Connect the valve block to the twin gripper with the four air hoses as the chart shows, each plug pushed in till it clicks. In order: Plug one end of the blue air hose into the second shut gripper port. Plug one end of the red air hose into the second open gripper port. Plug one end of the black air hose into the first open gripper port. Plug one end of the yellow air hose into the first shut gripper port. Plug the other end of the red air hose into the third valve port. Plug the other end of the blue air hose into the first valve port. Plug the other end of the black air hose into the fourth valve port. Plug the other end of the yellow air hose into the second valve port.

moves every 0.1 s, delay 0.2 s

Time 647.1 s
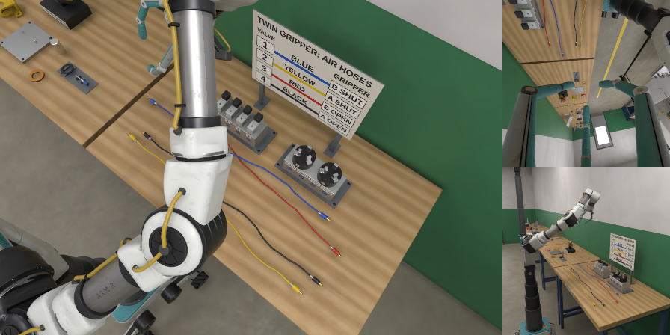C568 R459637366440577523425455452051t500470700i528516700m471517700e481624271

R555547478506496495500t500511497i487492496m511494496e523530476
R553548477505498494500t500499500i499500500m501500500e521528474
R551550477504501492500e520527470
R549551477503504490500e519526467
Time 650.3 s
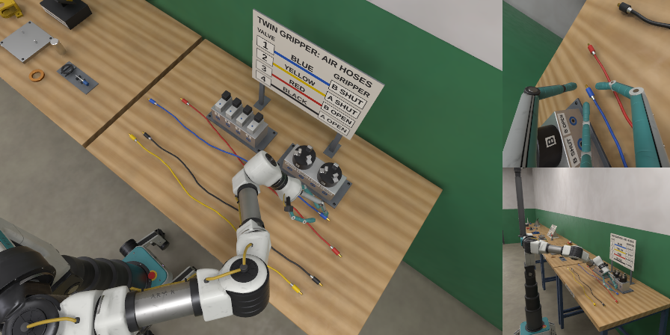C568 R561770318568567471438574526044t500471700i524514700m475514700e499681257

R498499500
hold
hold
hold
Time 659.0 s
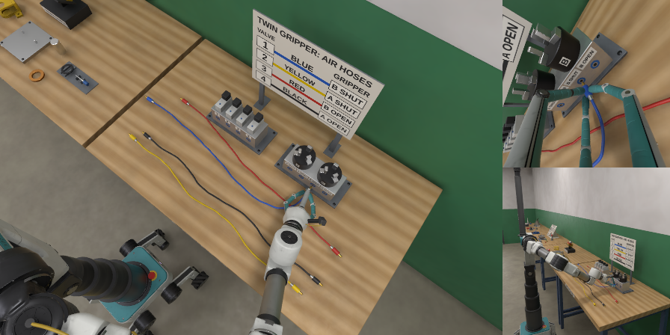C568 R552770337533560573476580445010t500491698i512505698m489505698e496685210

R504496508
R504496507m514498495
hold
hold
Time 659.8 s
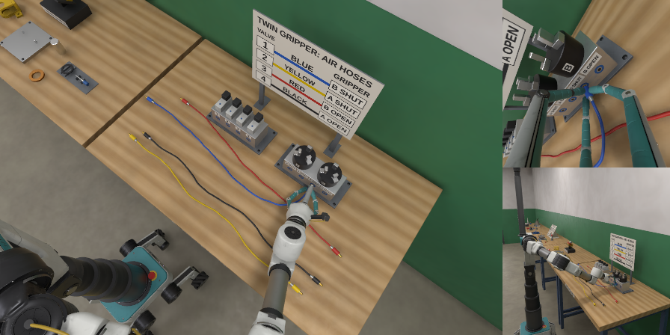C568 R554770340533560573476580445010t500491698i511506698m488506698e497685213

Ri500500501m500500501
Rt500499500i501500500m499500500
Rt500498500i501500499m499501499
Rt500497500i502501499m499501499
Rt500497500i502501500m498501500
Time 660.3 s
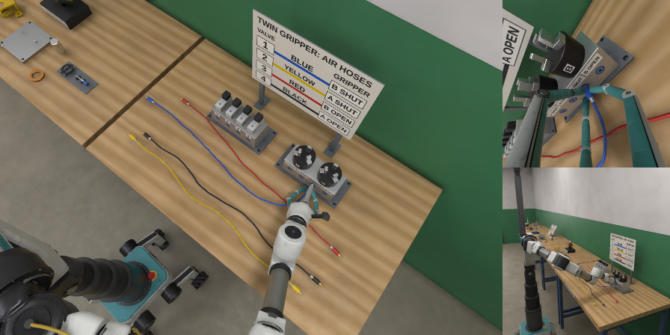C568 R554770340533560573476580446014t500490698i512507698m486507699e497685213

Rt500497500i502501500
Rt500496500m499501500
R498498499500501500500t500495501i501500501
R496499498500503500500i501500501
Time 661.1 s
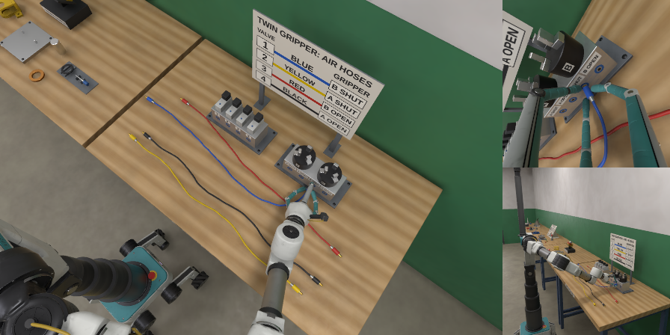C568 R554770340536559572473580447024t500481699i516509699m484509700e497685212

R491500494502511499500e496512493
R491501494502511499500e497512496
R492500496501509499500e498508498
R494500497501507499500
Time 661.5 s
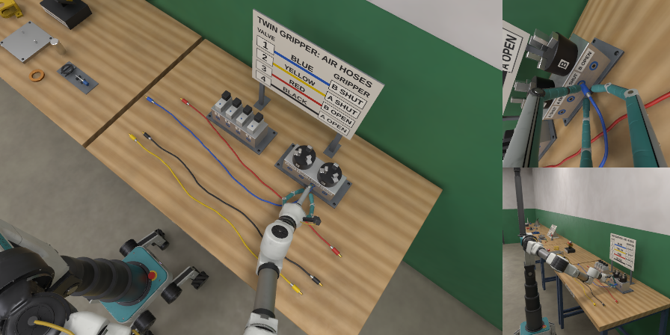C568 R552771337545558568468582452024t500481699i516510699m484510700e496688210

hold
hold
R497499500500501500500
hold
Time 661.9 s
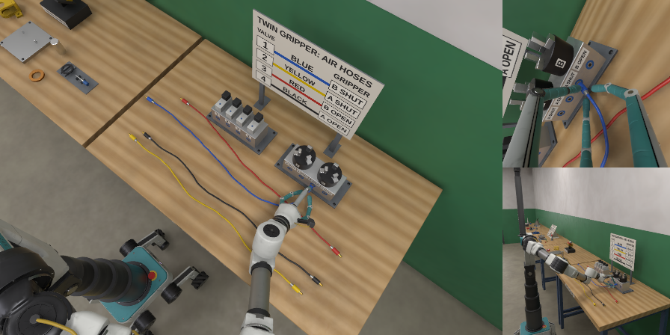C568 R551771336549557566466582454024t500481699i516510699m484509700e495690210

R498498500
hold
Rt500504500i496498500m505497500
hold
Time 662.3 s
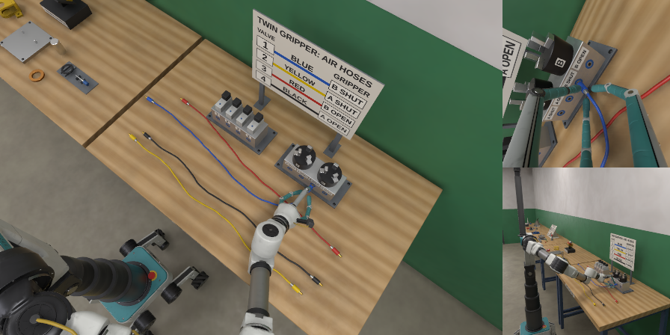C568 R551771337550557565465582455024t500481699i516510699m484509700e495690210

Rt500504500i496497500m505497500
Rt500504500i496497500m505497500
Rt500504500m505497500
Rt500499500i496498500m505497500
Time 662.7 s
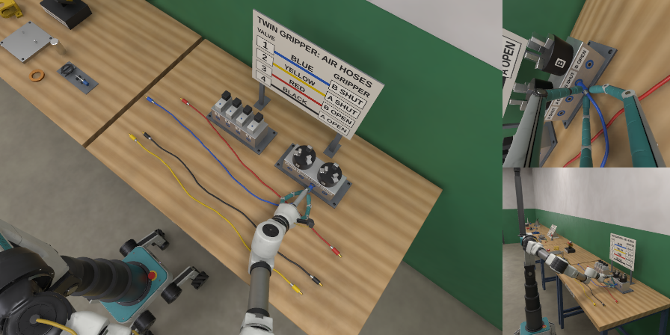C568 R551771336550557565465582455012t500486699i511506699m490506700e495689210

R500498501t500499500i496498500m501499499
R502496503t500505499i495497498m506496497
R504494506t500511497i489494495m513493494
R506493509t500513495i485491493m518490492
R507493511t500513495i483489492m519488491
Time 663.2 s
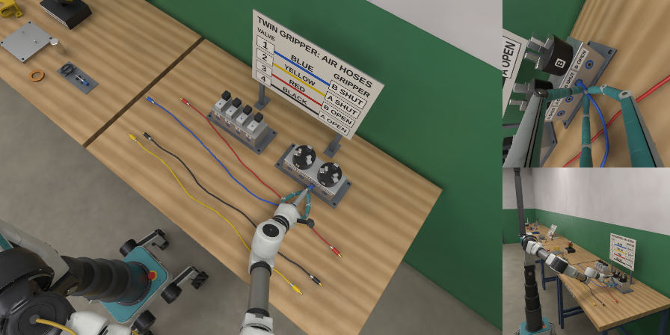C568 R551771337550557565465582454008t500488699i508505699m491505700e496689210

R509492513t500511496
R509492514
R510492514m519487492
R508492513
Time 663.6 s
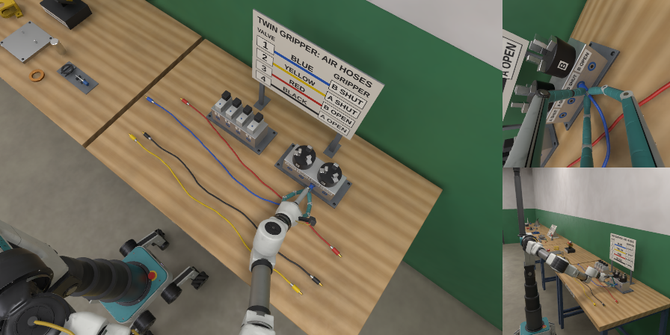C568 R553770338549558565465582454006t500493697i508507699m492507699e496689213

hold
R506494510
R503496506
R501498503
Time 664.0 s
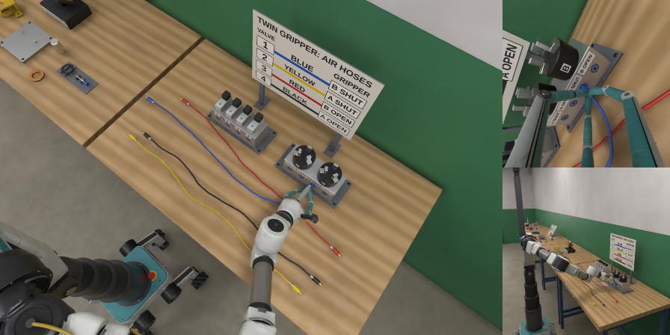C568 R554769339549558565465581454006t500498696i509509699m492510700e497688214

R498500500
R497501498
R496501497i483488493m519486492
R496500498i483489493m519487492
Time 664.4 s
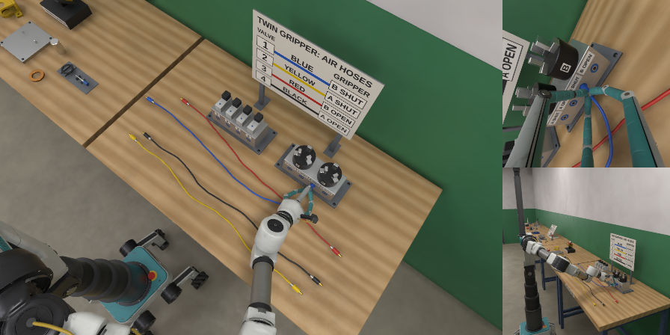C568 R553770339549558565465582454005t500496696i509507699m492508700e496689213

Rt500502500i490494496m512492495
R498499499t500501500i490496497m511493496
Rt500502500i489496496m512493495
Rt500504499i487495495m514493494
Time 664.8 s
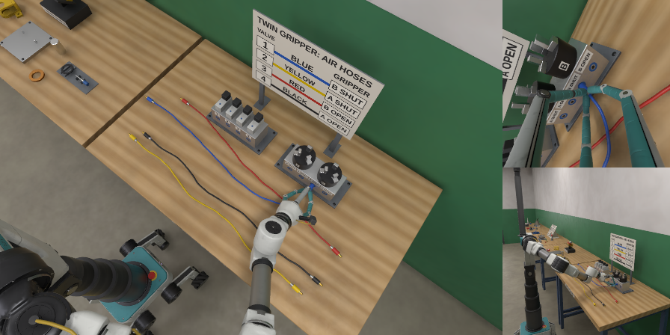C568 R553770338550557565466582454003t500494697i509503699m492504700e496689212

Rt500505499m515493494
Rm514493494
hold
hold
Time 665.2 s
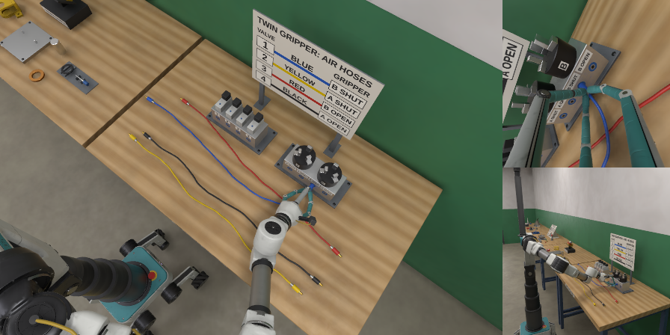C568 R553770338550557565466582455003t500494697i509503699m492503700e496689211

Rt500503499i489496496m512495495
Rt500496501i497501499m504500498
Rt500489502i505506501m495505500
Rt500488502i507507501m492507500
Rt500491502i507507501m492507501
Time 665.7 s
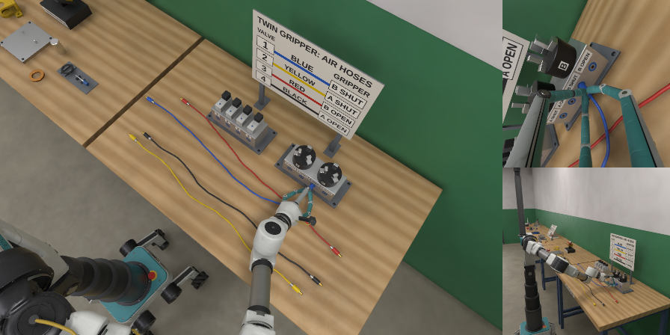C568 R553770338550557565466582455007t500490698i510503699m491503699e496689211

Rt500497500i504503500
Ri501501500m499501500
hold
R496495498500501500500t500495500i504502500m496502500
R493490495500503500500
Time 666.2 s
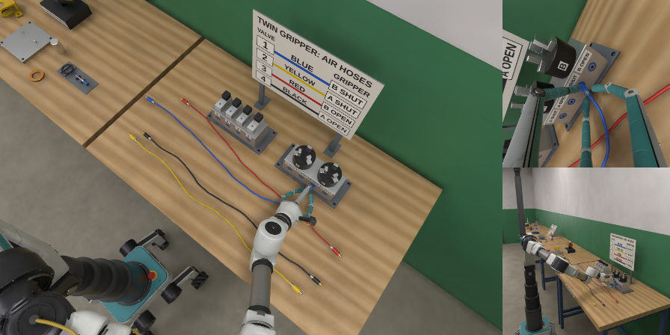C568 R553770338550557565465582455025t500482699i516510699m484509699e496689211

R489483488500508500500t500495500i504502500m496502500
R486475480500515500500t500494500i505503500m495503500
R487476475500523501500
R494483474500530501500
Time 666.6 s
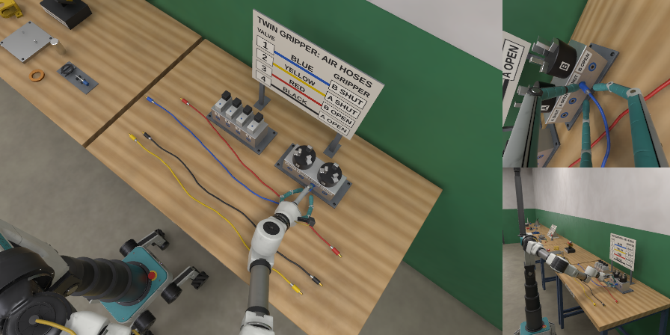C568 R551767336552557563463582456035t500475699i521512699m479512700e495687209

R501492476500534501500
R505499478499536501500
R508501478499537501500
R508501479499537501500e508508539
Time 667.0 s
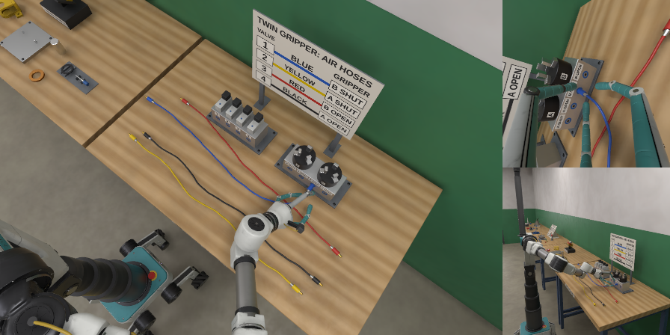C568 R551763327568558545451582470044t500471699i524514699m475514700e496688211

R509501479500538501500
R510501479500538501500
R511501480499538501500
R511501479499538501500
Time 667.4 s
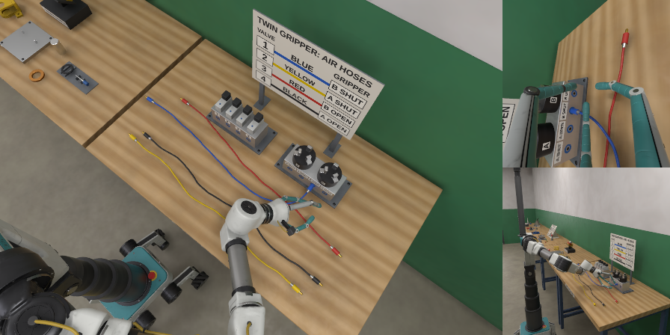C568 R555764318579559516441581491044t500471699i524514699m475514700e498690223

R512501480499537501500
R512501479499537501500
R513501479500537501500
R513502478500536501500
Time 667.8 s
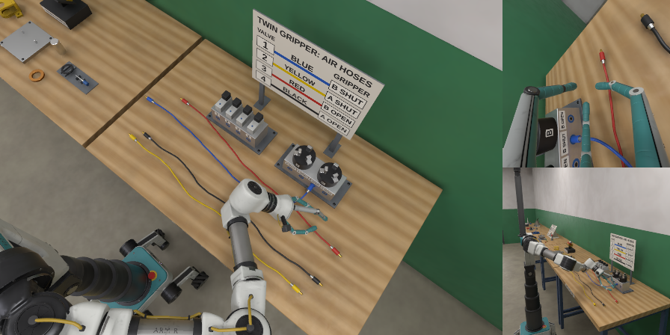C568 R560765310578560484441580514044t500471699i524514699m475514700e499694236

R514505476500534501500
R515510472500529501500e496507529
R515512471500524501500e496507520
R514512473500517500500e497506512
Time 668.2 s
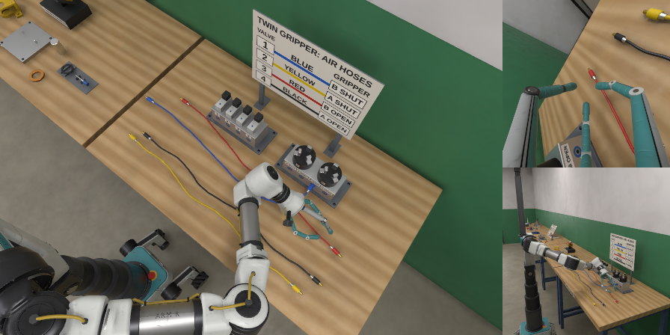C568 R564766301566561456450579535044t500471699i524514699m475514700e497697247

R510509480500512500500
R506505487
hold
hold
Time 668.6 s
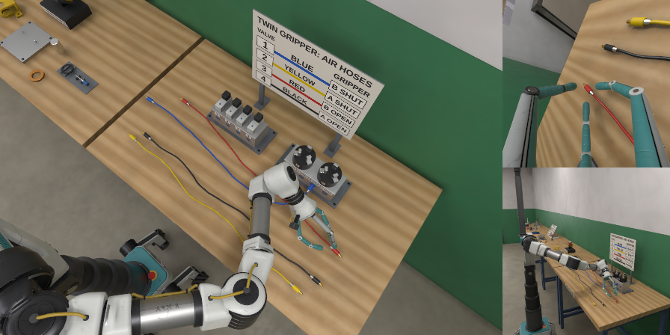C568 R568770292556562444457579544044t500471699i524514699m475514700e497698250

hold
hold
hold
hold
R502502499t500505500i496498500m505497500
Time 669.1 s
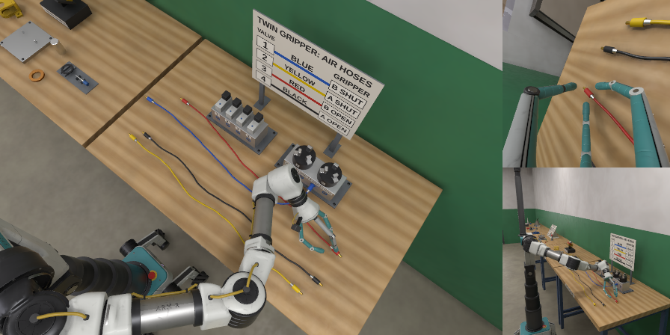C568 R568771291555562444458579545044t500471699i524514699m475514700e497699250

R507506498
R513512497t500504500i496498500
R517516496t500504499i494497498m505497498
R515519496t500501500i499499500m500501500
R510519496t500501501i499499501m502499501
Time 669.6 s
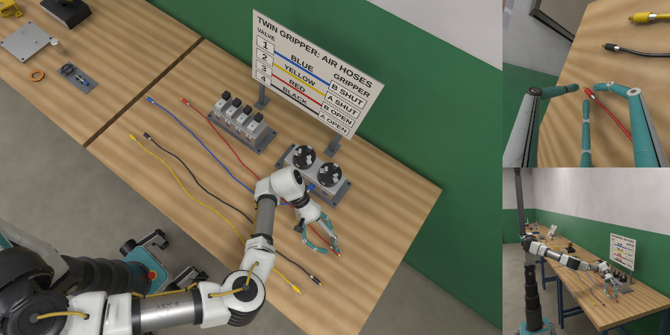C568 R572774291555562443457579545031t500478699i519511699m481511699e496700252

R505516497t500499501i501500501m500500501
R501511498t500505499i493496498m507496498
R499507499t500503500i498500500m501500500
Rt500503499i497501499m504500499
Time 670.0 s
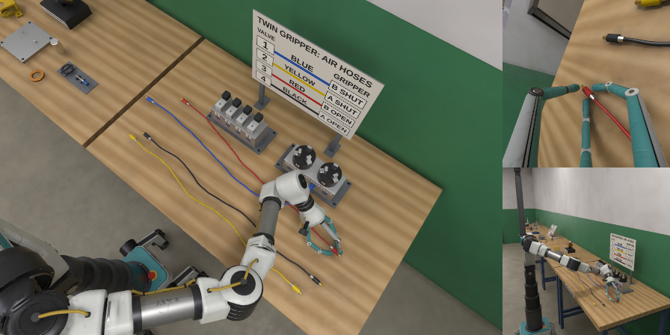C568 R574779290555562443458579545025t500479699i517507699m484507699e495703254

Rt500506498i493499498m508498498
Rt500500501i502505502m498505502
Rt500498501i503507503m495507503
Rt500499501m496506503
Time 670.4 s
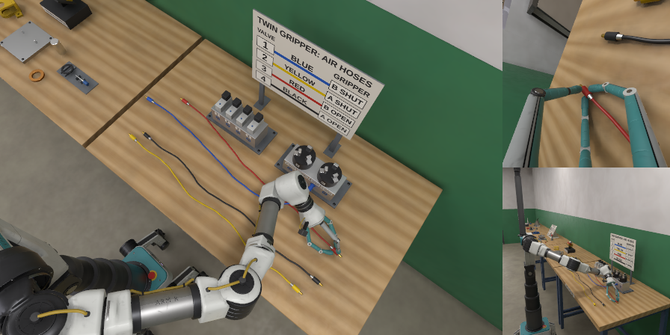C568 R574780290555562443458579545015t500484698i513503697m488503697e494703254

Rt500505500i503506502m498505502
Ri503505502
Rt500505500m498504501
Rt500502499i498502500m503501500
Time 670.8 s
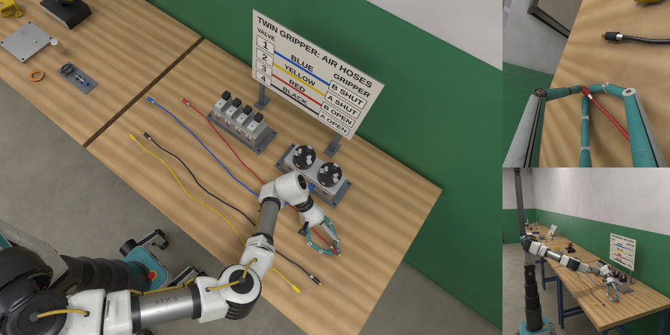C568 R574780290555562444458579545015t500486700i514504698m487504698e494703254

Rt500506497i492499498m508498498
R499501499t500509496i488497497m512496496
R499495499i489498497
R498487500
R497479501t500507498
R496473501t500504499i489496496m511496496
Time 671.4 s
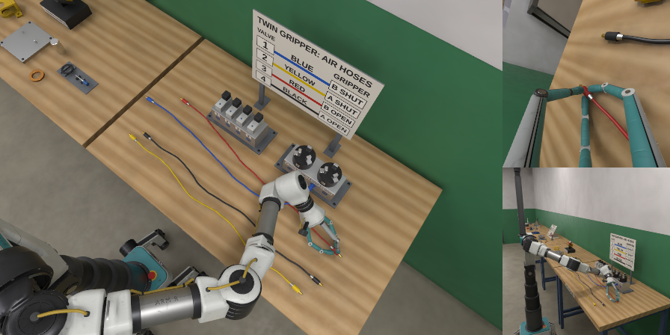C568 R575780290555562444457579545010t500490697i512504698m489504698e495703254

R496476501t500502500m512496496
R497483501i488496496
hold
Rm512497496
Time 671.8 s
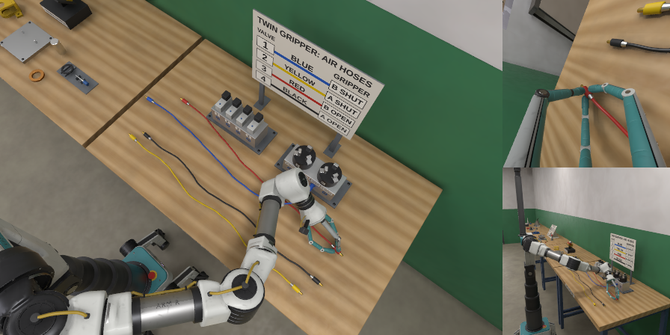C568 R574773290555562444457579545010t500491698i512504698m489504698e496700252

hold
hold
R497496501499498500500
R495494503499495499500
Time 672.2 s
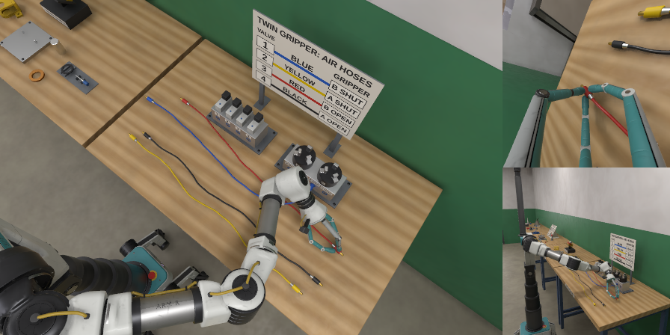C568 R574772290555562444457579545010t500491698i512504698m489504698e496700252

R492491506500488499500i487497496
R490488508500483499500e506489473
R487486510500478499500m513497496
R486486511500475499500t500502500
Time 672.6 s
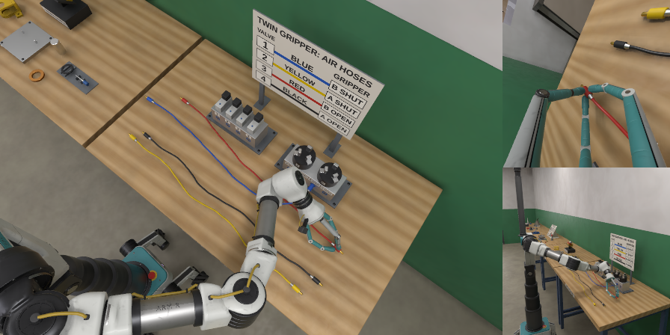C568 R573770292561561449454579540010t500491698i512505698m489504698e497698247

R485488512500474499500
R485490512500473499500
R486493513500473498500m513498495
R486495513500473498500i486497495
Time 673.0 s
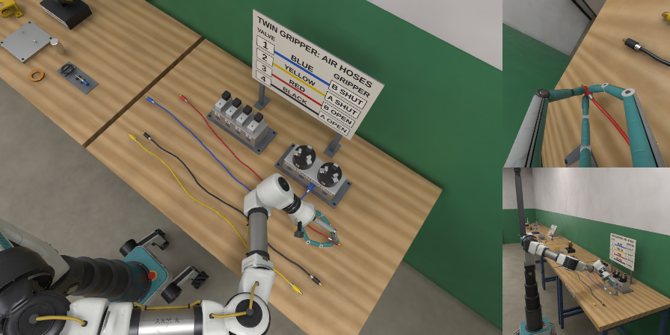C568 R570767297573560467446580526010t500491698i512505698m489504698e499694236

R486497513500473498500t500501499
R486497513501473499500i487498495
R486498513500473499500
R487498513500473499500t500501500i487498496
